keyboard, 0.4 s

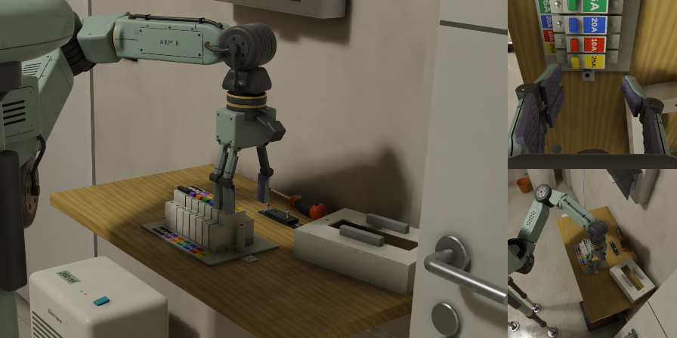R -2 442 1306, 0 100 0, 79 0 62, 67. Base. Camera 543, 1 29 96, 100 -3 0

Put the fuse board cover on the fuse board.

> d87 r14 s8 q5 z39
